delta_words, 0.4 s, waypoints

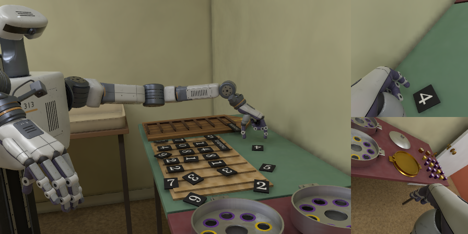R -233 266 542, 0 100 0, 90 0 -43, 96, tips 15 -12 123, 21 106 124, 4 106 125, -13 107 122, -28 104 102. L 308 437 1337, 1 100 -7, -98 2 18, 46, tips 15 -6 124, 15 -90 126, 6 -44 74, -10 -40 66, -22 -39 59. Base. Camera 488, -1 25 97, 100 5 0

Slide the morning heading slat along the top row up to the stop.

R right 0 L left 39 up 11 away 93 tipaway 15 ccw 13 tipleft 2 close 15t500487500i500513500m500500499r500500500l500500500 B500500500
